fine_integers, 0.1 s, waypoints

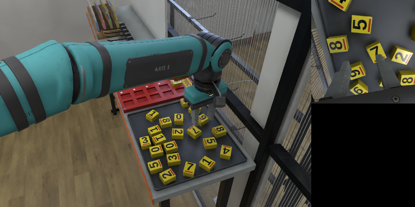R 561 459 59, -1 0 -100, -90 -45 0, 43. Camera 449 -105 606, -3 76 -65, 100 1 -4
56090,45858,5942,26704,-16531,-85,4302

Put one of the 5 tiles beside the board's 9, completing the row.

57557,40328,4759,23916,-20325,-15,4302
